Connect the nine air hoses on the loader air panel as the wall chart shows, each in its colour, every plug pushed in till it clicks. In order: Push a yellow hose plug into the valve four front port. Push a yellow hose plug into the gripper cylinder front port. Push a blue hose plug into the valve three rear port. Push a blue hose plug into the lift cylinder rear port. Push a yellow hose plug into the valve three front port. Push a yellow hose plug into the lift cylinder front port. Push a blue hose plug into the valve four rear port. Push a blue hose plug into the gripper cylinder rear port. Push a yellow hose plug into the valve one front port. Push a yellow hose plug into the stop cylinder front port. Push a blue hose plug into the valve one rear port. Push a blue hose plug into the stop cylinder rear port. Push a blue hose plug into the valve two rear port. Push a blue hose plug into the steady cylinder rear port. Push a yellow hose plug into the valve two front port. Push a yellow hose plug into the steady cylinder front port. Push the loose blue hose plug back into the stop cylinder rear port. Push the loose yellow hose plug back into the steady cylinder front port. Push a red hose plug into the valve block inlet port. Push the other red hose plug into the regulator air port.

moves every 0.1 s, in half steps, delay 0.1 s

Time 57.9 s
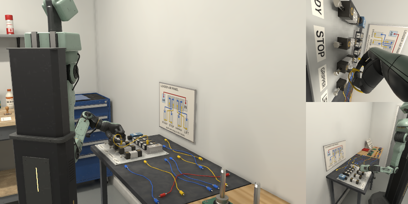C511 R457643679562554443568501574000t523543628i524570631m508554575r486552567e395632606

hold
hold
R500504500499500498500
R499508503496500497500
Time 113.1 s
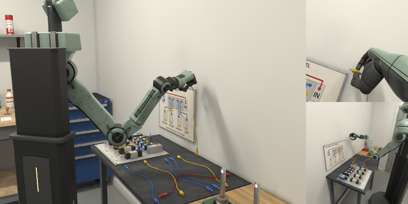C511 R555557673549558565560423524001t524541628i524568632m508554575r486552568e455612617

R448500578t500509497i502491495
R441502600t500510496i502490494
R436502620t501512495i502489494
R436504634t501513494i502488493
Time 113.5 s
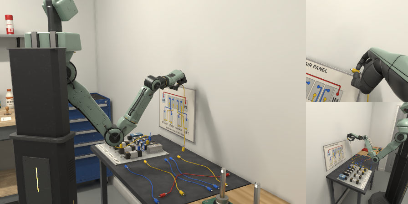C511 R542558695549558565560424524000t523541628i525567631m508554575r486552568e448616629

R438504642500498500500t502514493i503486492
R438504644
R439504645t502515493
R441502640
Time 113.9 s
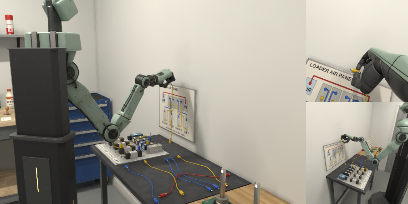C511 R530558723548559565560424524000t523541628i525567631m508554575r486552568e443615641

R443504630
R447504612
R452504594
R457502578
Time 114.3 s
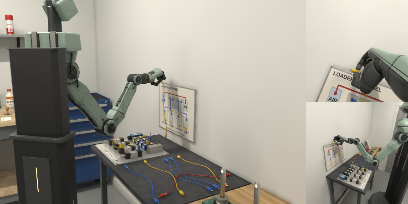C511 R516560753548559565560424524000t523541629i525567631m508554575r486552568e435611658

R462500566
R468502557
R476502546t502513494i503487493
R484502535t501512494i502489494
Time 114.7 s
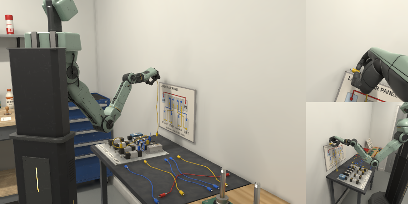C511 R509560766548559565560424524000t524541629i526567631m508554575r486552568e431609665

R489500522t501507497i500492496r500500499
R494498510
Ri500493497
R500500500
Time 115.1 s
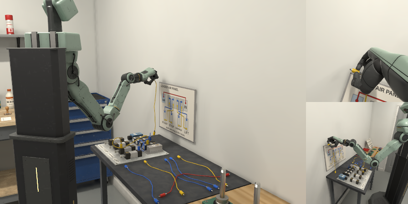C511 R508560769548558565560423524000t523541629i524567631m508554575r486552567e431608666

hold
hold
hold
hold
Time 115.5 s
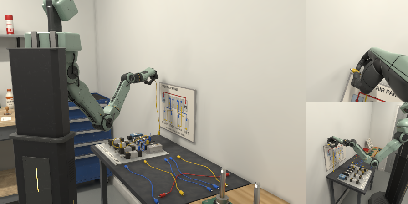C511 R508560769548558565560424524000t523541629i524567631m508554575r486552567e431608666

hold
hold
hold
hold
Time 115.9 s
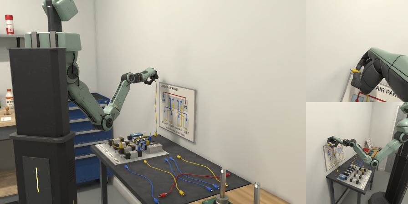C511 R508560769548558565560424524000t523541629i524567631m508554575r486552567e431608666

hold
hold
hold
hold
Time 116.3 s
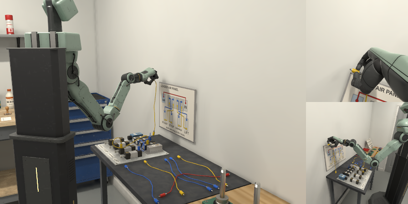C511 R508560769548558565560424524000t523541629i524567631m508554575r486552567e431608666

R506500504
R513498507
R513500503
R509500495
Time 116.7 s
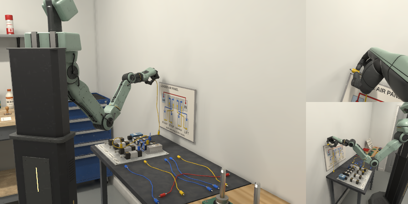C511 R510560770548558565560424524000t523541629i524567631m508554575r486552567e432607667

R503500487
R495498485
R489500488
R487500493
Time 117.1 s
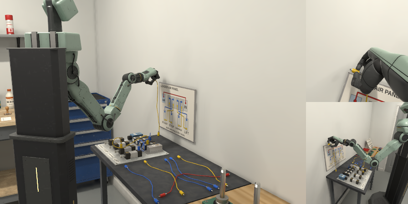C511 R509560768548558565560423524000t523541629i524567631m508554575r486552567e432608666

R489500501
R496500509
R503500514
R506500512
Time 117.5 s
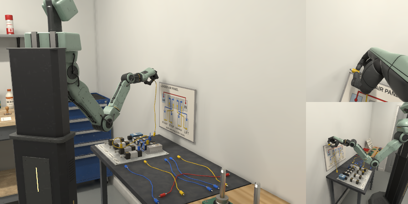C511 R508560769548558565560424524000t524541629i524567631m508554575r486552567e431608666

R505500506
R505504497
R507508487
R510514479
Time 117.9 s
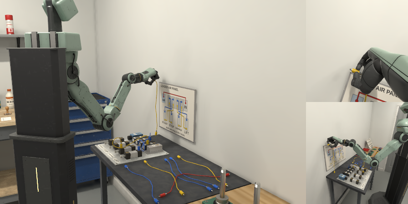C511 R509561769548558565560424524001t524541629i524567631m508554575r486552567e431608665

R514518470
R520522460
R526526449
R533530436
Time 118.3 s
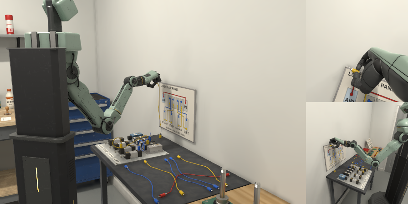C511 R513565762548558565560423524000t524541629i524567632m508554575r486552567e431611661

R541534418500498500500
R549540403
R557544392498500501500
R559546387497502499500t501509496i502491495r500500501
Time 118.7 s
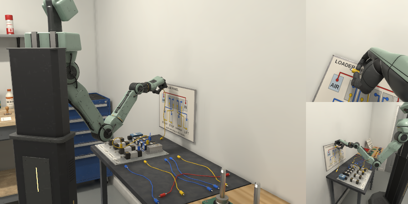C511 R524575739548559565559424525000t524541629i524567632m508554575r486552567e433619644

R558552385490508498500t501510495i502490494
R555560384480514497500t501512494i502489493
R551572389469520496500t501513493i502488493
R547582393455526496500t502515492i503486492
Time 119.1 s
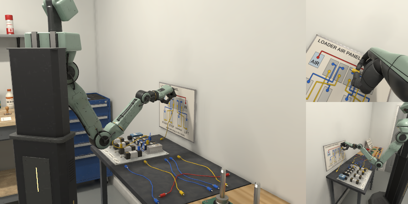C511 R537589712555566552560426530000t523541629i524567631m508554575r486552568e431623632

R538590402447528498500
R524596411442528500500
R498590429440522501500
R469578448442516500500
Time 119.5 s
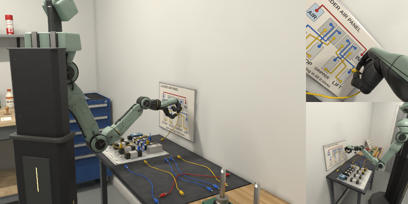C511 R542610691561578510567442547000t524541629i525567631m508554575r486552568e426626628

R432554472445510497500
R400534493447502493500
R380518512448496491500
R373514524450492490500
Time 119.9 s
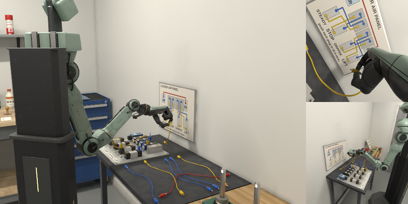C511 R523619686566572478565461565000t524541629i525567631m508554575r486552568e412630625

R383520539451490491500
R397528553449490492500
R413536562449490492500
R425544565452492493500
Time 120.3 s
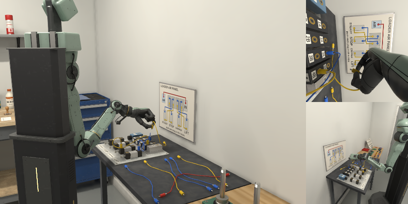C511 R500624695573555459557485581000t524541629i525567631m508554575r486552568e404631625

R443548551461494495500
R464552534473496496500
R484552517487498497500
R496548505
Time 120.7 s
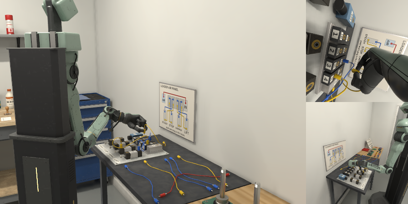C511 R492635703576542451554500584000t524541629i525567631m508554575r486552568e403630628

R498538501t501514493i502487493
R498524501t501510495i502491495r500500499
R500512500t500507497i501493497
hold
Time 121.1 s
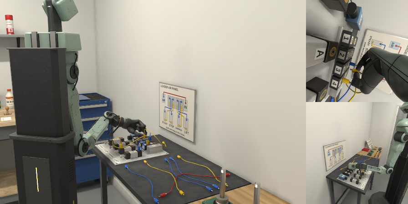C511 R492641703576542451554500584000t523541629i524567631m508554575r486552567e402631627

hold
hold
R498504501499500498500
R498512501500500496500
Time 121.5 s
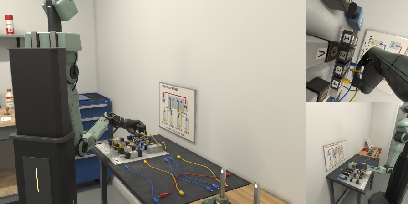C511 R491641703576542451554500584000t523541629i524567632m508554575r486552567e402631627

R498516501500500496500
R498516501500498496500
R498516501
R500512500
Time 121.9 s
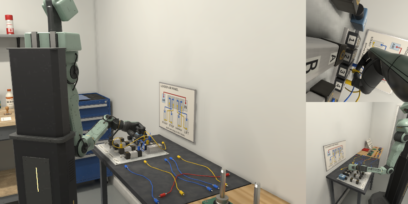C511 R491645704578539451553498585000t523541629i524567632m508554575r486552567e401631625

R500508500t501508496i501492495r500500501
Rt502510496i502491495
Rt502511495i502489494
Rt502512494i502488493
